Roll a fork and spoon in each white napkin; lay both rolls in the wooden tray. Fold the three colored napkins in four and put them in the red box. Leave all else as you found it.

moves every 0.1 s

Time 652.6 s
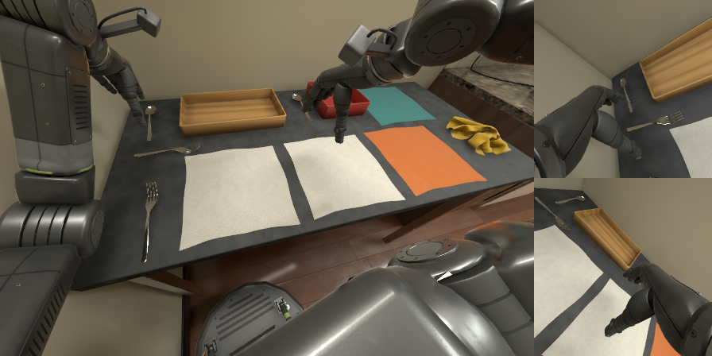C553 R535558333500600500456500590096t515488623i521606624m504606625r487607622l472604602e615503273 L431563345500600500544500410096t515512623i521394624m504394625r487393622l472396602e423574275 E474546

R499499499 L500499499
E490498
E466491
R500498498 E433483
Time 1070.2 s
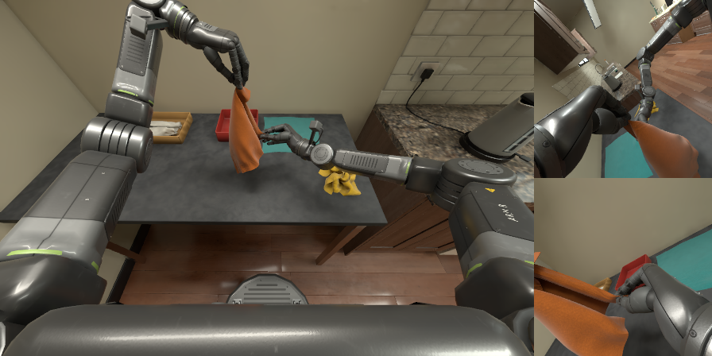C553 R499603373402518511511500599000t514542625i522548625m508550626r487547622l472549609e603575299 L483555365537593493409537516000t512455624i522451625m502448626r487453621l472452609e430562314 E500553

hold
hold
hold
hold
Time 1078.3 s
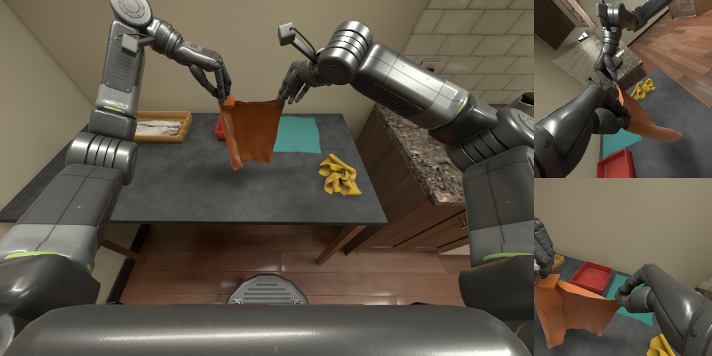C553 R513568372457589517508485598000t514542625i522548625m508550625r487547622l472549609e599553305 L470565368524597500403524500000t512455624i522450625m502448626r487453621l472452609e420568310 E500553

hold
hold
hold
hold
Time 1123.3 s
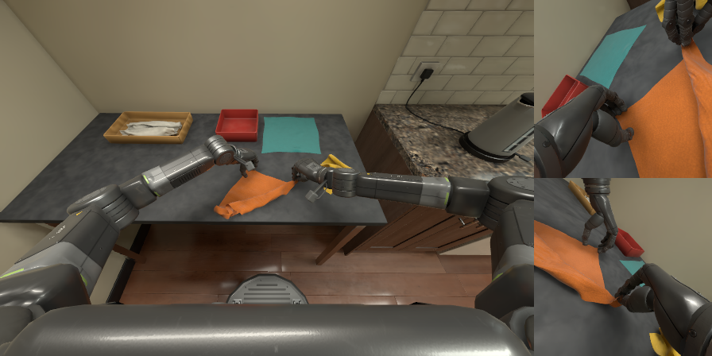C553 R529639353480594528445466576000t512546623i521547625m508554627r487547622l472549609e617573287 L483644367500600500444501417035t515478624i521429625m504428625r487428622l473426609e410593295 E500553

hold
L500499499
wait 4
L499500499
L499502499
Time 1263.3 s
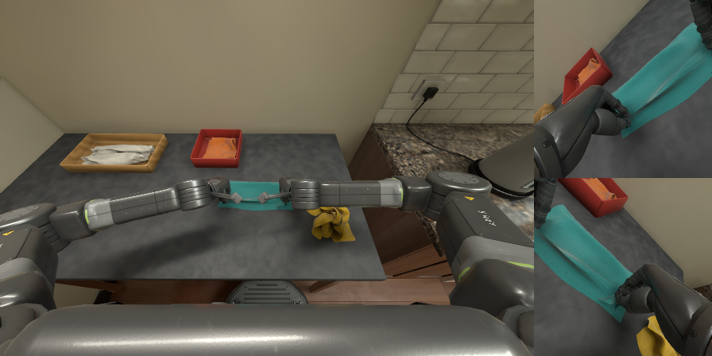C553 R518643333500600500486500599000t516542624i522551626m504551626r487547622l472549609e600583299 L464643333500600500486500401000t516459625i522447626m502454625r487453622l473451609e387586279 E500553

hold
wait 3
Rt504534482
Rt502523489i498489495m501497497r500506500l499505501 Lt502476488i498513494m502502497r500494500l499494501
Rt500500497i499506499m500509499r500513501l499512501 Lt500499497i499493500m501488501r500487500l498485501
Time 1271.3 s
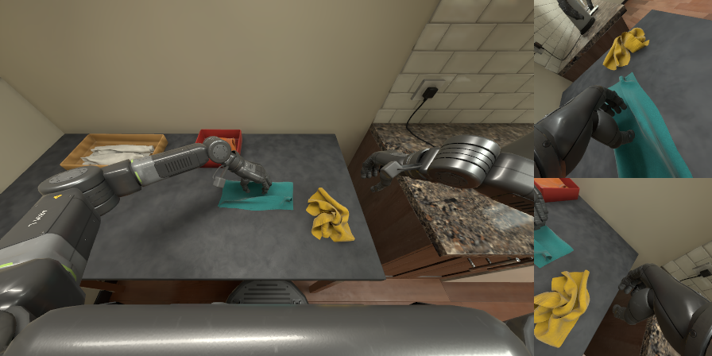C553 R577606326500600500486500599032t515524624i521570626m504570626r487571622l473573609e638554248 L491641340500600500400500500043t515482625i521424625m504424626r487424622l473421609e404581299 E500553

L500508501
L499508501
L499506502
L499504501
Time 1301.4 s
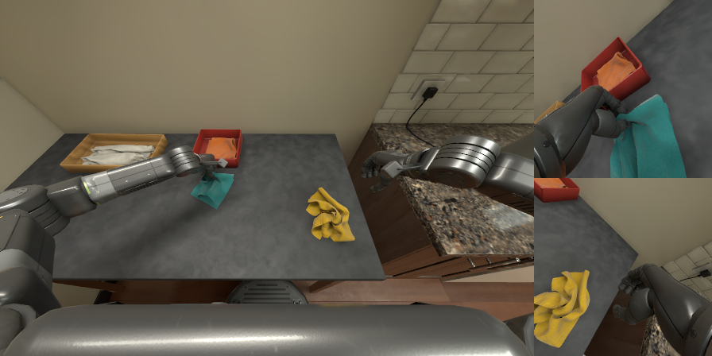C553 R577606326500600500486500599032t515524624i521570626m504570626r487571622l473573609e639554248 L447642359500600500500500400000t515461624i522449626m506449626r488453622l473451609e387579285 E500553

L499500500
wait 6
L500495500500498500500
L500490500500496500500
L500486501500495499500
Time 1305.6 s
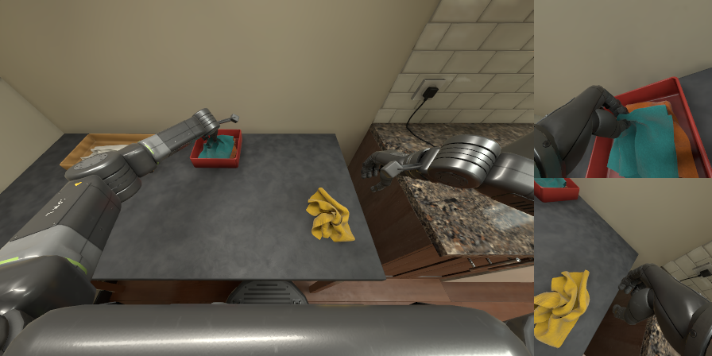C553 R577606326500600500486500599032t515524624i521570626m504570626r487571622l473573609e638554248 L442634405494599515537516409000t515461624i522449626m506449626r488453622l473451609e416578306 E500553

L499510506
L498510505
L498509504501500500500
L499506502
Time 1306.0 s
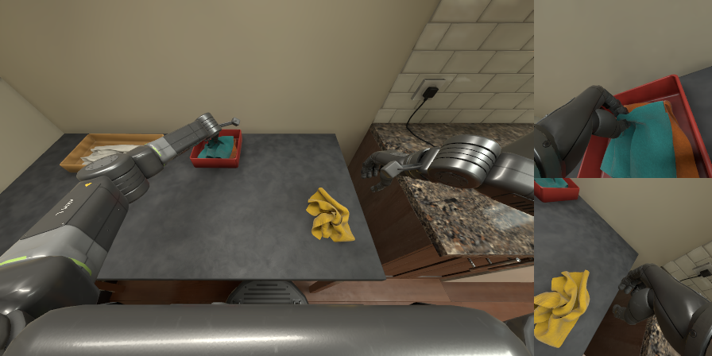C553 R577606326500600500486500599032t515524624i521570626m504570626r487571622l473573609e638554248 L442637407493598516537518409000t515461624i522449626m506449626r488453622l473451609e419580307 E500553

hold
hold
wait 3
L498498500
hold
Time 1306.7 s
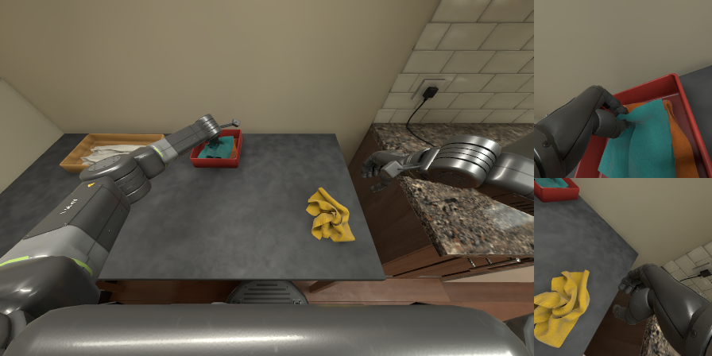C553 R577606326500600500486500599032t515524624i521570626m504570626r487571622l473573609e638554248 L442639408493598517537518409000t515461624i522449626m506449626r488453622l473451609e419580307 E500553

hold
hold
L501500498
L501502498t503476489i498512494m499505496r499495501l499495501
L501502498t501496497i499496499m498493499r499486501l498490501
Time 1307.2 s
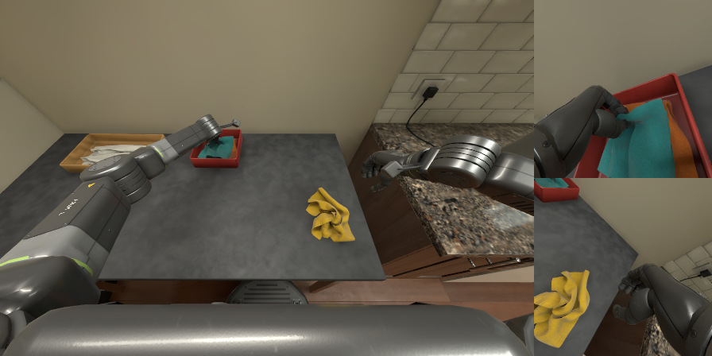C553 R577606326500600500486500599032t515524624i521570626m504570626r487571622l473573609e638554248 L442639408493598517537518409000t515461624i522449626m506448626r487452622l473450610e420580307 E500553

L500501499t500511500i499486500m498485500r500484500l499484500
Lt500515501i499484500m499486500r501489499l500486499
Lt500515502i499488500r501492499l501491499
Lt500506501i499496500m500497500l501495500
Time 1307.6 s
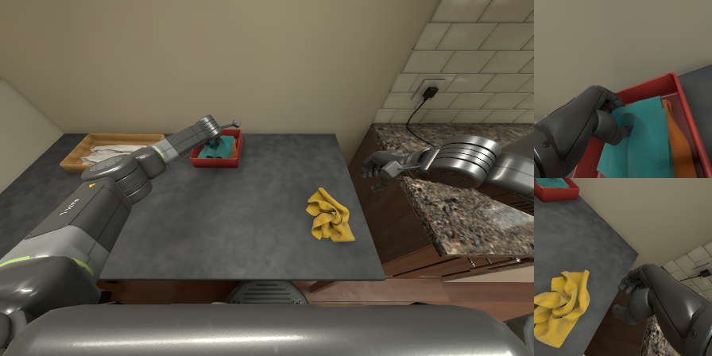C553 R577606326500600500486500599032t515524624i521570626m504570626r487571622l473573609e638554248 L443639408493598517537518409026t515474624i521432625m504433625r488434621l472433609e420581307 E500553

Lt500501500
Li500501500
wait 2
L499495499
L499490499
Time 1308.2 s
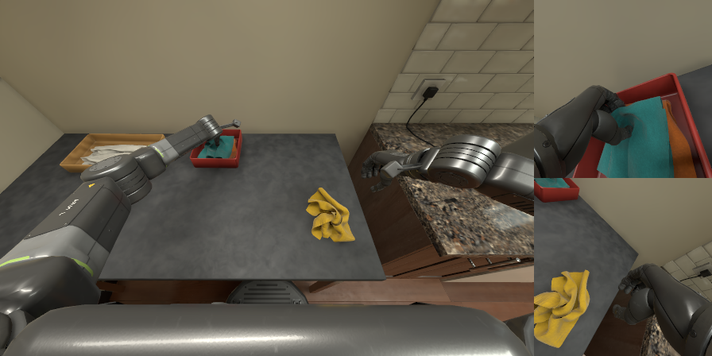C553 R577606326500600500486500599032t515524624i521570626m504570626r487571622l473573609e638554248 L443639408493598517537518409026t515474624i521433626m504433625r488433621l472431610e420580307 E500553

L499486499e495491501
L499485499
L498483498
L498482498500501500500
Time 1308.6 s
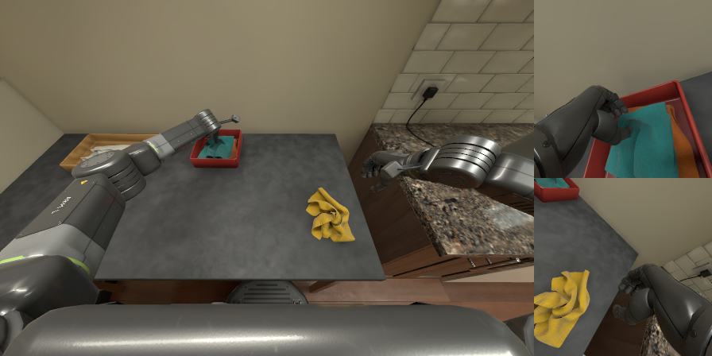C553 R577606326500600500486500599032t515524624i521570626m504570626r487571622l473573609e638554248 L442633407493598517537518409026t515474624i521433626m504433625r488433621l472431610e418578307 E500553

L499481497500503500500
L500481496499504500500
L499481494498505499500
L500481494498505499500
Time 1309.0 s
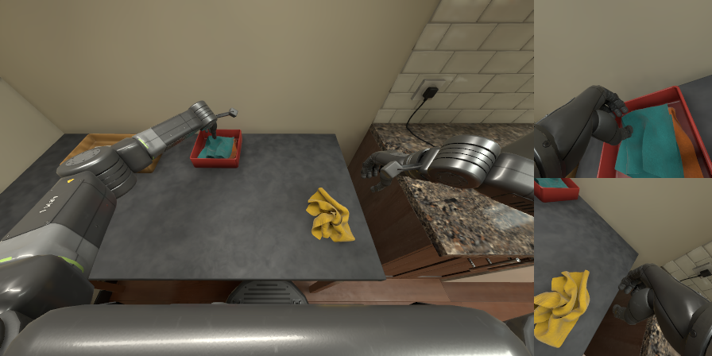C553 R577606326500600500486500599032t515524624i521570626m504570626r487571622l473573609e638554248 L443626406495599516532517407026t515474624i521433626m504433625r488433621l472431610e414575307 E500553

L499484493499504499500
L500486493499504500500
L499488493499504500500
L500488494
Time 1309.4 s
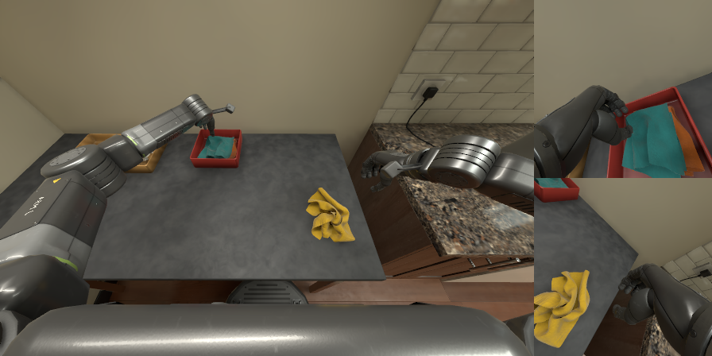C553 R577606326500600500486500599032t515524624i521570626m504570626r487571622l473573609e638554248 L443621404496599515527516405026t515474624i521433626m504433625r488433621l472431610e410572305 E500553

L499492495
hold
hold
L500499499500501500500
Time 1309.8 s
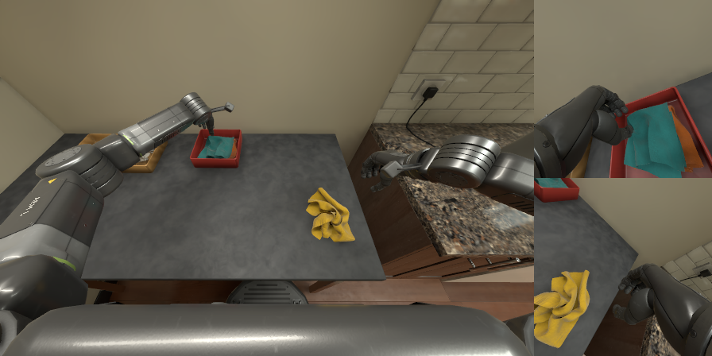C553 R577606326500600500486500599032t515524624i521570626m504570626r487571622l473573609e638554248 L443620403496599515526515405026t515474624i521433626m504433625r488433621l472431610e409572305 E500553

hold
hold
hold
L506497494500502499500t500503500i500497500m500497500r500497500l500497500
L513496488499503499500
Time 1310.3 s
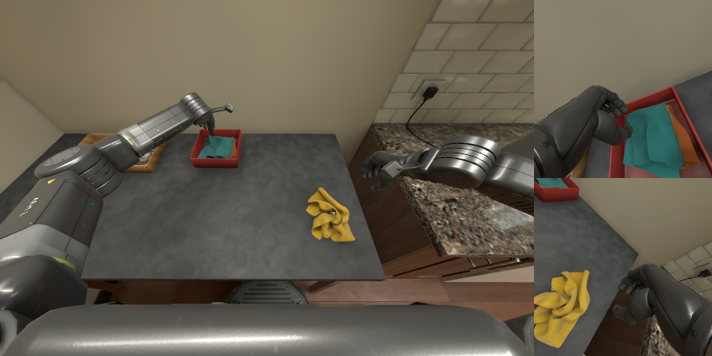C553 R577606326500600500486500599032t515524624i521570626m504570626r487571622l473573609e638554248 L445619402496599515524515404029t515475624i521431626m504431625r488431621l472429610e408572305 E500553

L517495484499504499500m500498500e496498499
L518495483498505500500e496496499
L518495484499506500500e496497499
L519496483498506500500
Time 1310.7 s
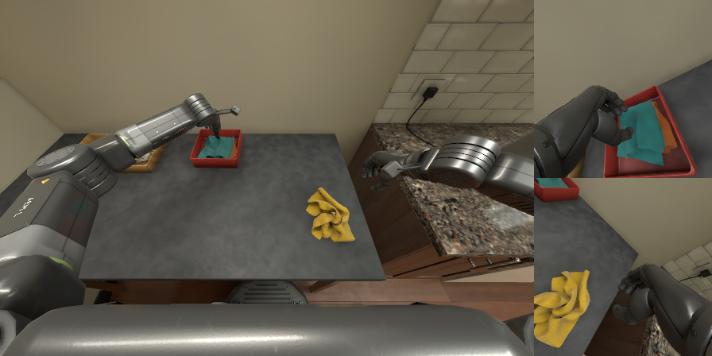C553 R577606326500600500486500599032t515524624i521570626m504570626r487571622l473573609e638554248 L451618397497599513518514403032t515476624i521430626m504430625r488430621l472428610e406571304 E500553

L520496482498505500500
L521495482498506500500
L523495481499506499500
L524496480498506499500
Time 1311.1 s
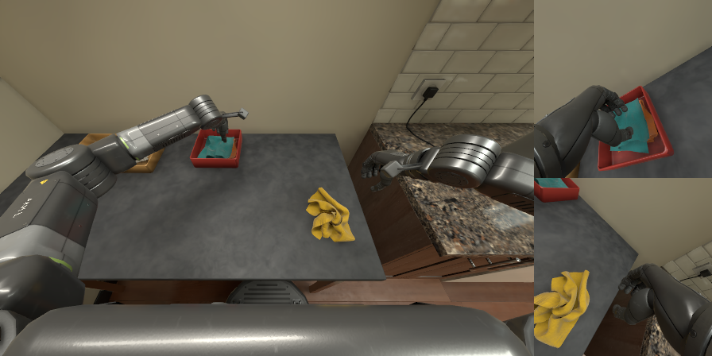C553 R577606326500600500486500599032t515524624i521570626m504570626r487571622l473573609e638554248 L461616389499599511510511401032t515476624i521430626m504430625r488430621l472428610e406571304 E500553

L525497479498507499500
L526497479498507500500
L527498478498507500500e505499503
L529499478498507500500e507498504
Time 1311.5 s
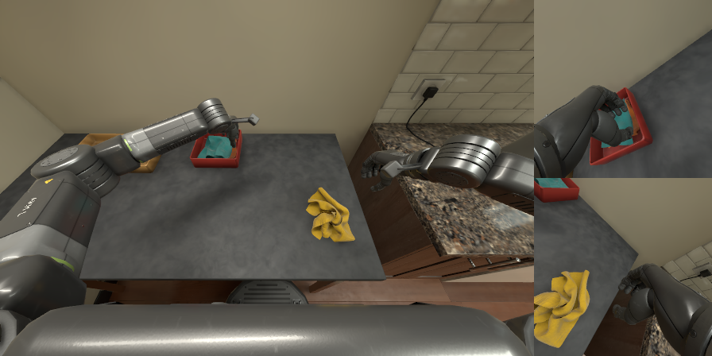C553 R577606326500600500486500599032t515524624i521570626m504570626r487571622l473573609e638554248 L471616381500600508501508400032t515476624i521430626m504430625r488430621l472428610e407571304 E500553

L530499477499506500500
L532500476499506500500
L533501476498506500500
L534501476498506500500
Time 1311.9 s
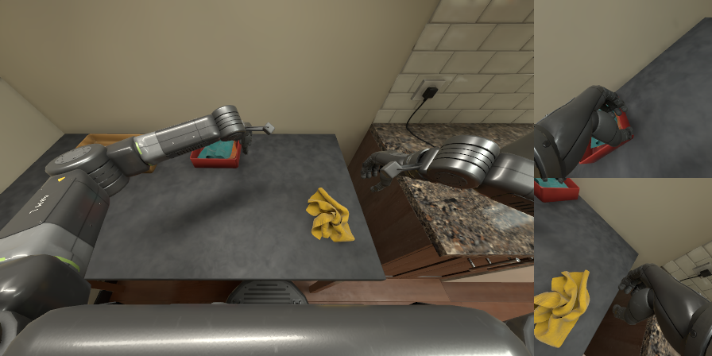C553 R577606326500600500486500599032t515524624i521570626m504570626r487571622l473573609e638554248 L483616373500600507494507400032t515476624i521430626m504430625r488430621l472428610e411572306 E500553

L535502476498506500500
L535503476499506500500e518502507
L536503476499506500500
L535503476498506500500
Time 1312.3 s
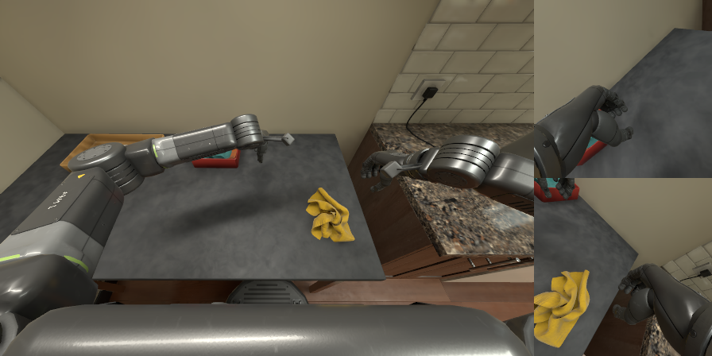C553 R577606326500600500486500599032t515524624i521570626m504570626r487571622l473573609e638554248 L499618363500600505485505401032t515476624i521430626m504430625r488430621l472428610e418574309 E500553

L536504476498506500500
L535504476498505500500
L534505477499505500500
L533505477499506500500e523504504
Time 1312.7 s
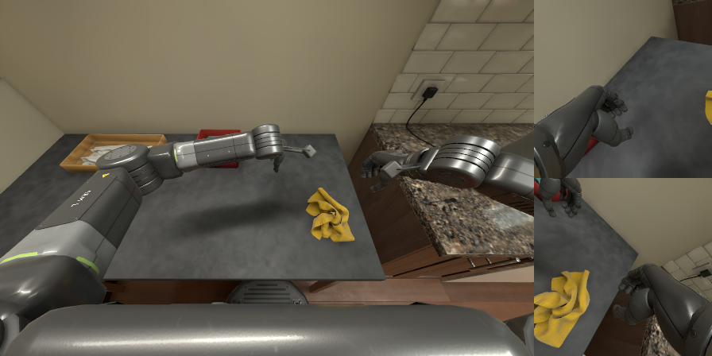C553 R577606326500600500486500599032t515524624i521570626m504570626r487571622l473573609e638554248 L513620354500600503477503403032t515476624i521430626m504430625r488430621l472428610e428576311 E500553

L531506478499506500500e523502504
L530505479499505500500
L528505480499505500500
L526506480498505500500
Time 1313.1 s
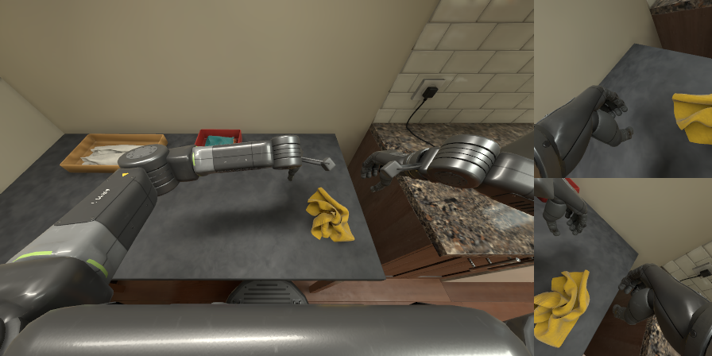C553 R577606326500600500486500599032t515524624i521570626m504570626r487571622l473573609e638554248 L525622346500600501470501405032t515476624i521430626m504430625r488430621l472428610e437577312 E500553

L524506481498505500500
L523506481499504500500
L523507481
L523508480
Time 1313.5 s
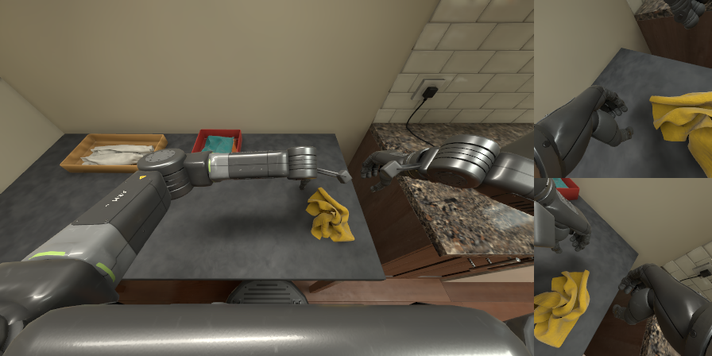C553 R577606326500600500486500599032t515524624i521570626m504570626r487571622l473573609e638554248 L534625339500600500466500406032t515476624i521430626m504430625r488430621l472428610e445580312 E500553

L522509481
L520511482e521506496
L515513487e516506496
L510514491e511506496
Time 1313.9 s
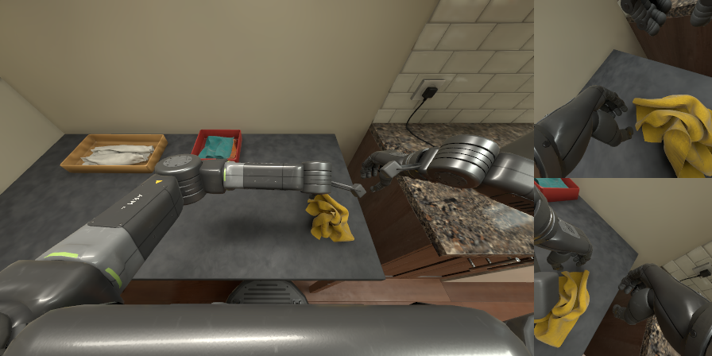C553 R576606326500600500486500599032t515524624i521570626m504570626r487571622l473573609e638554248 L541630333500600500466500406032t515476624i521430626m504430625r488430621l472428610e452583311 E500553

L505518495e507509496
L502519497e505510495
L500514498e502507497
hold
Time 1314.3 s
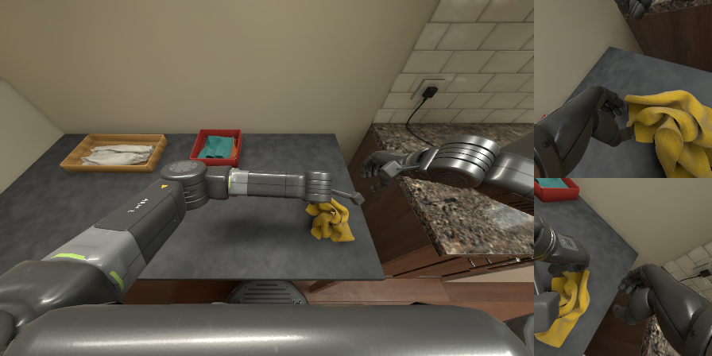C553 R576606326500600500486500599032t515524624i521570626m504570626r487571622l473573609e638554248 L543636332500600500466500406032t515476624i521430626m504430625r488430621l472428610e454586309 E500553

hold
hold
L499504499
L500509500
L500512500
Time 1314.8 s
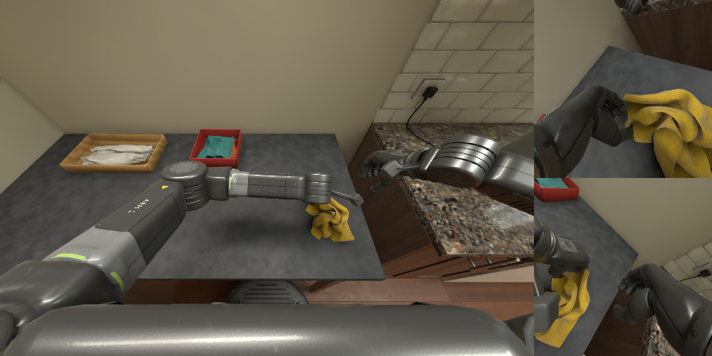C553 R576606326500600500486500599032t515524624i521570626m504570626r487571622l473573609e638554248 L543638332500600500466500406032t515476624i521430626m504430625r488430621l472428610e455587309 E500553

L500512500
L500512499
L500511499
hold
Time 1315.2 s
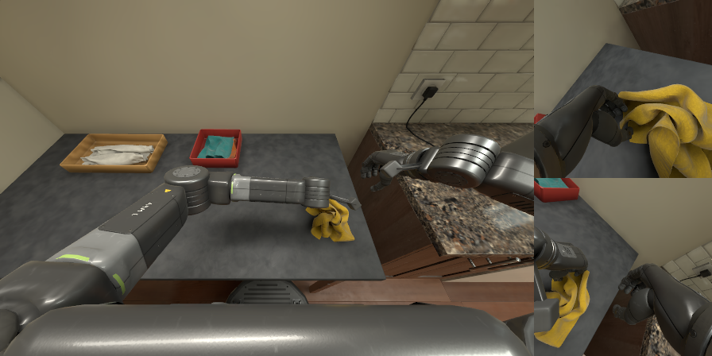C553 R576606326500600500486500599032t515524624i521570626m504570626r487571622l473573609e638554248 L544643332500600500466500406032t515476624i521430626m504430625r488430621l472428610e455589307 E500553

L499502500
hold
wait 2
Lt500495500i500506500m500505500r500504500l500505500
hold
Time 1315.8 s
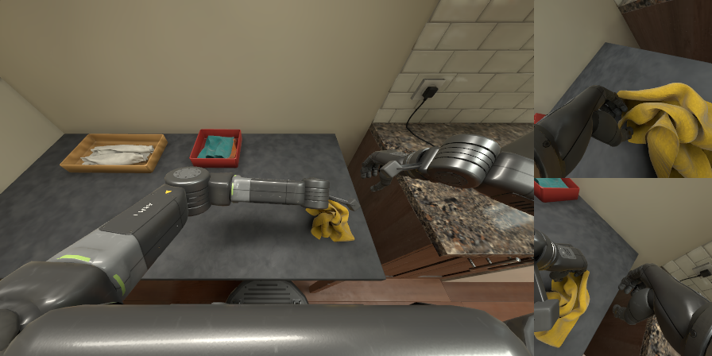C553 R576606326500600500486500599032t515524624i521570626m504570626r487571622l473573609e638554248 L544644332500600500466500406029t515475624i521431626m504431625r488431621l472429610e455590307 E500553

Lt500495500i500506500m500505500r500504500l500505500
Lt500496500i500506500m500505500r500504500l500506500
Lt500496500i500506500m500505500r500504500l500506500
Lt500496500i500506500m500505500r500504500l500506500
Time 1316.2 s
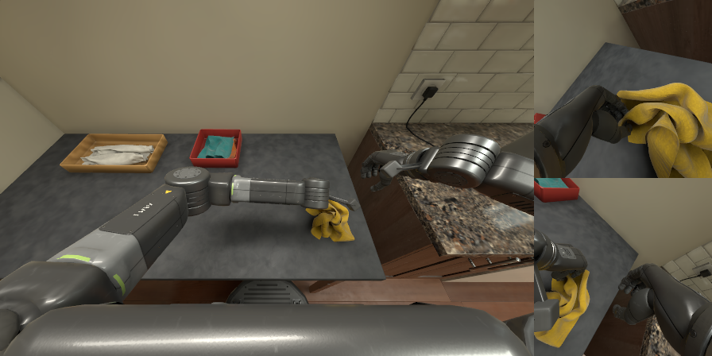C553 R576606326500600500486500599032t515524624i521570626m504570626r487571622l473573609e638554248 L544644332500600500466500406017t515470624i521439626m504437625r488436621l472436610e455590307 E500553

Lt500496500i500506500m500505500r500504500l500506500
Lt500496500i500506500m500505500r500504500l500506500
Lt500496500i500507500m500505500r500504500l500506500
Lt500496500i500507499m500506500r500505500l501506499
